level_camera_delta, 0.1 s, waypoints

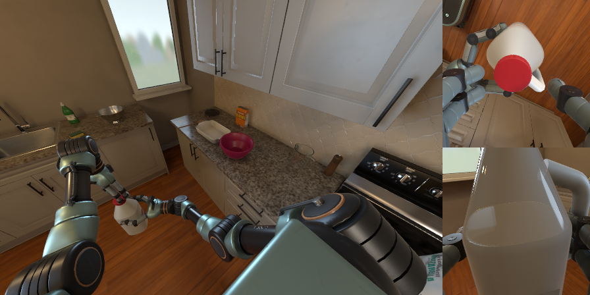R -415 643 336, -99 0 -11, -11 1 99, 84, tips 0 -52 146, 12 49 147, -12 49 147. L -421 517 337, 0 100 0, -91 0 42, 63, tips 0 41 146, 12 -40 147, -12 -40 147. Camera 797, 0 63 78, 100 0 0

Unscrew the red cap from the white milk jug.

R500498500500500500486t500539493i500470496m500470496 L501521499501500501489t500494500i500506500m500506500
